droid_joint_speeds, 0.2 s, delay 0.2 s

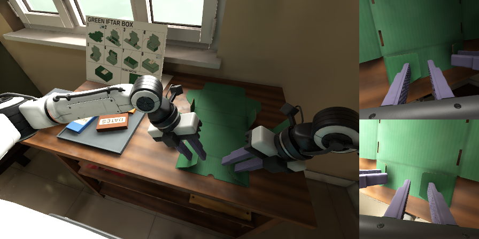R joints 90 47 -102 119 -92 52 -109, 407 -61 44, 8 45 -89, 2 -89 -45, 36. L joints 62 43 -70 119 75 -73 73, 406 49 44, 10 -44 -89, 2 -89 45, 36. Torso joints 291. Base. Head 17 47. Camera 147 23 480, 65 20 -73, 29 -96 0

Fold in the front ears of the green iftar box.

[0.18, -0.11, -0.03, 0.19, -0.30, 0.32, 0.42, 0.72, 0.16, -0.08, -0.08, 0.21, -0.25, -0.32, 0.32, 0.72, 0.001, 0.000, 0.000, 0.00, 0.00, 0.00]
